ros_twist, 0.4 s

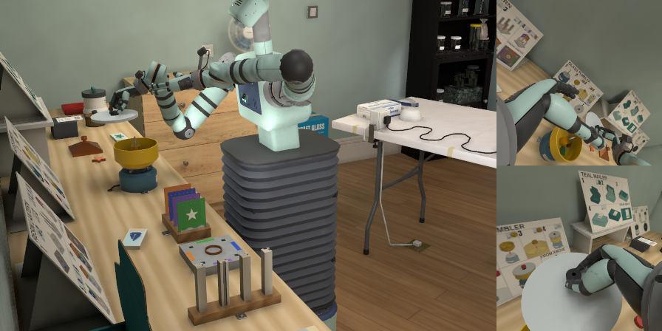R 544 -179 267, 55 39 -74, 57 -82 -1, 10, tips 15 24 105, 12 56 105, 6 38 53. L 432 84 413, 28 -96 -5, -90 -28 33, 81, tips 13 10 103, 18 -89 104, 3 -89 105. Base. Camera 923 1859 783, -38 -86 -34, -91 41 -2

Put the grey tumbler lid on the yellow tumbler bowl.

right_twist: {linear: {x: -0.098, y: 0.152, z: -0.096}, angular: {x: -0.01, y: 0.01, z: 0.13}}
right_gripper: {position: 0.000}
right_thumb: {thumb_x: 0.000, thumb_y: 0.000, thumb_z: 0.000}
right_index: {index_x: 0.000, index_y: 0.000, index_z: 0.000}
right_middle: {middle_x: 0.000, middle_y: 0.000, middle_z: 0.000}
left_twist: {linear: {x: 0.000, y: 0.000, z: 0.000}, angular: {x: 0.00, y: 0.00, z: 0.00}}
left_gripper: {position: 0.081}
left_thumb: {thumb_x: 0.000, thumb_y: 0.000, thumb_z: 0.000}
left_index: {index_x: 0.000, index_y: 0.000, index_z: 0.000}
left_middle: {middle_x: 0.000, middle_y: 0.000, middle_z: 0.000}
cmd_vel: {linear: {x: 0.000, y: 0.000}, angular: {z: 0.000}}
